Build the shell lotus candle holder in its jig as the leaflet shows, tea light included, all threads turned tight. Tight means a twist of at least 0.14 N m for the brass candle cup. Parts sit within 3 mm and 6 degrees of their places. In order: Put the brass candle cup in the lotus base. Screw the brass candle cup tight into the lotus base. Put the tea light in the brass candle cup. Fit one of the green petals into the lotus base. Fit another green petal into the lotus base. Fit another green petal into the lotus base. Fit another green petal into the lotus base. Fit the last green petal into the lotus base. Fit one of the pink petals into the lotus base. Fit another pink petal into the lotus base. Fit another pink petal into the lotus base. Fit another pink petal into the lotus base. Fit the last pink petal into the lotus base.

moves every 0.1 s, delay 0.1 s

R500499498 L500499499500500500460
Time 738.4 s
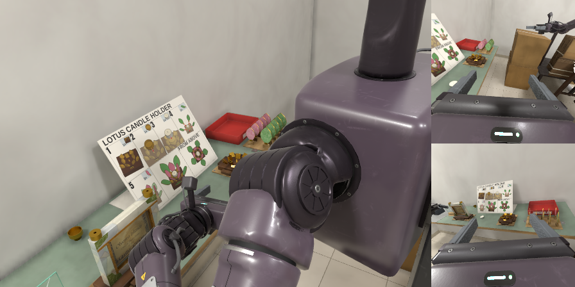C529 R608608507402512517518513598110e672553427 L503623410547521586588492454110e488604277

L493499500499499500460
L483499503496498500460
L471498508493496500500
L459497512490493499461
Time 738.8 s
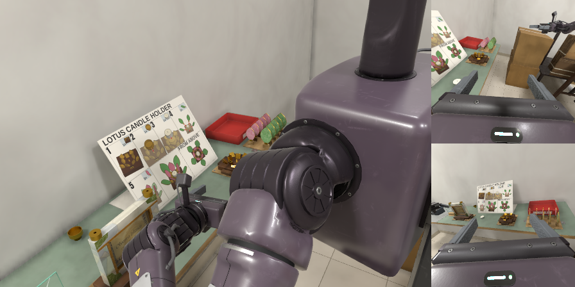C529 R608608507402511517518513597110e672553426 L496623412544526586590490457091e484604279

L451497514488492499500
L448497514487492500500
L447496514487492500500
L447496514488492499500e472497531
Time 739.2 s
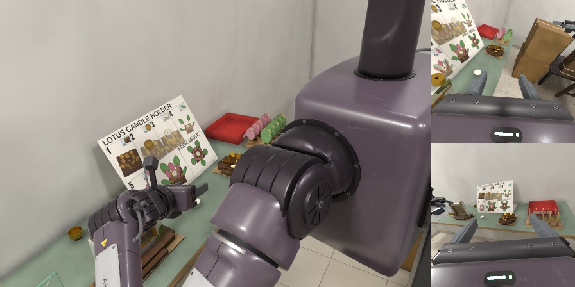C529 R608608507402512517518513597110e672553426 L474622419534542584594482471066e471602289

L448496514488492500500e474498535
L448496514487492500500
L448496514487492500500
L447497513488491500500
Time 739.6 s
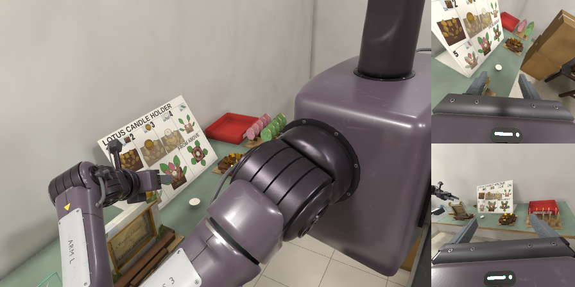C529 R608608507402512517518513597110e672553426 L450621426525557578596476486066e460600305

L447500512489489501500
L447503511489487502500
L446506510490485503500
L445510509491483503500
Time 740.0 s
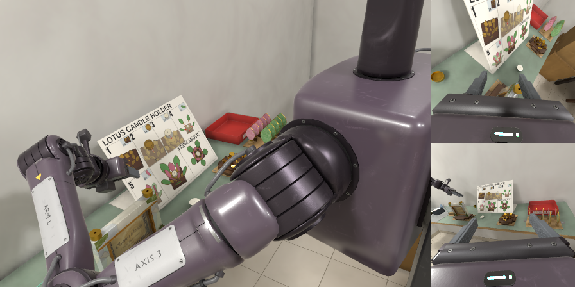C529 R608608507402512517518513597110e672553426 L427622431510570571597478509066e453594320

L445514508492481504500
L445517507492479506500
L447521505493478506500
L449525504495478507500
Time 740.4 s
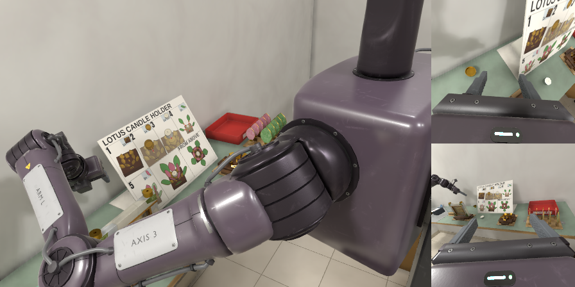C529 R608608507402512517518513597110e672553426 L403630435485578561591486539066e451591331

L454529502496480507500
L461533501496483506500
L470535501497486505500
R500499499 L479536501498489503500
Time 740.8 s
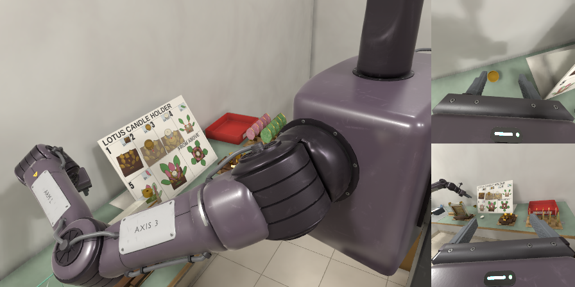C529 R608608507402512517518513597110e672553426 L384646436463580548577497563066e452593339

L485536500499493502500
L490536499499496502500
L495533498500497502500
L498525499
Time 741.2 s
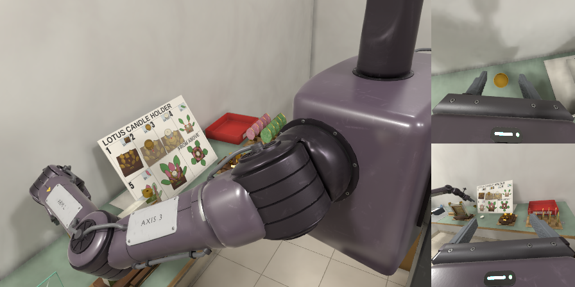C529 R608608508402512517518513597110e672553426 L380659436459580544573500568066e454596344

L500516499
hold
hold
hold
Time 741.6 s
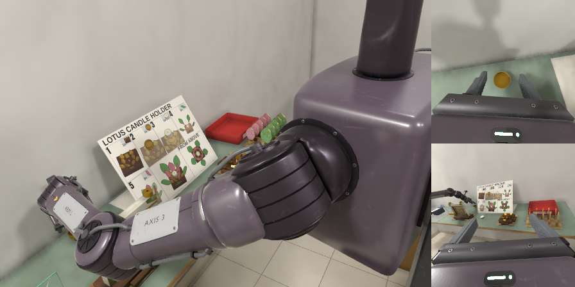C529 R608608507402512517518513597110e672553426 L380664436459579544573500568066e455597345

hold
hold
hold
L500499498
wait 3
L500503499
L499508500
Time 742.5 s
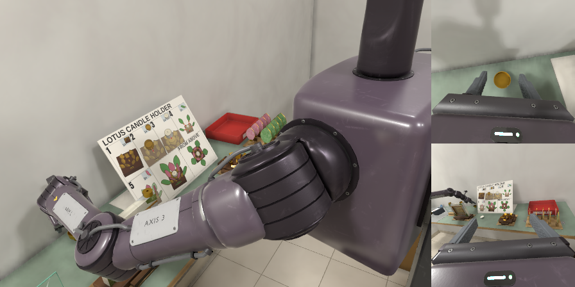C529 R608608507402512517518513597110e672553426 L380664436459579544573500568066e455597345

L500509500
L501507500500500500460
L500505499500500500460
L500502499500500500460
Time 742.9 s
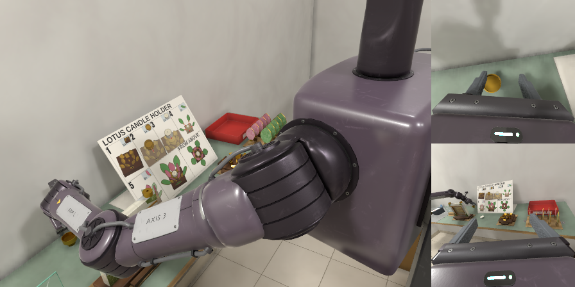C529 R608608508402512517518513597110e672553426 L380668437459580544573500568066e456598348

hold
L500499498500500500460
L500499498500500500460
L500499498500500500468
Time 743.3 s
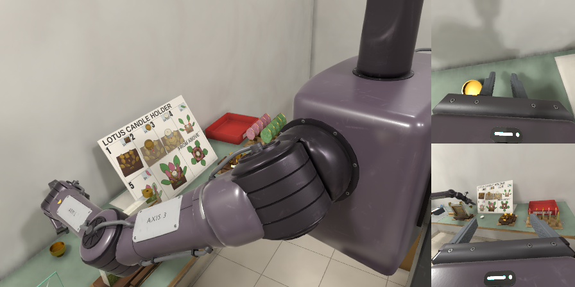C529 R608608507402512517518513597110e672553426 L380668437459580544573500568026e456598348

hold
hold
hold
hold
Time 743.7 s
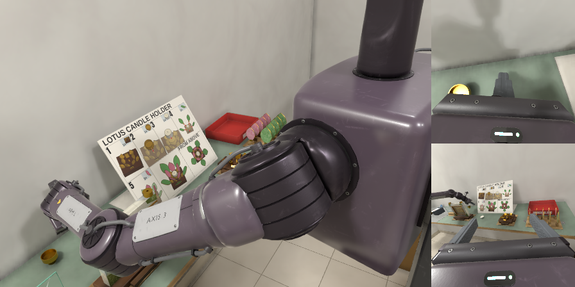C529 R608608507402512517518513597110e672553426 L380668437459580544573500568000e456598348

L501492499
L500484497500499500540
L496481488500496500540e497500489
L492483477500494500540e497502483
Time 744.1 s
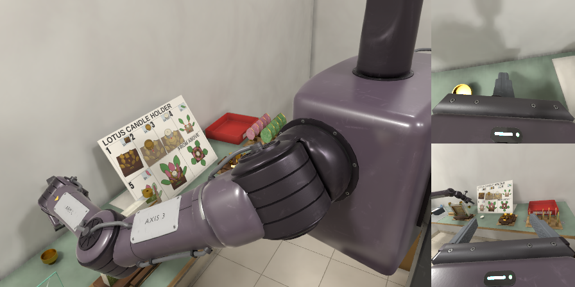C529 R608608508402512517518513597110e672553426 L379663435457580543571500570000e455597345

L487490466500491500540
L484497460501488500540
L485504462501488500540
L487508467500490500534
